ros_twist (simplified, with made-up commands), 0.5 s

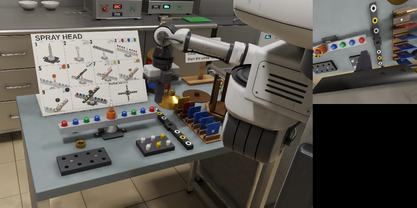R 659 -225 125, 0 1 -100, -37 -93 -1, 0. Base. Camera 76 507 590, 56 -69 -46, -75 -66 9

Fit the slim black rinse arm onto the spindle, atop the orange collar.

twist: {linear: {x: -0.044, y: -0.080, z: -0.077}, angular: {x: 0.00, y: 0.00, z: 0.00}}
gripper: {position: 0.040}
cmd_vel: {linear: {x: 0.000, y: 0.000}, angular: {z: 0.000}}
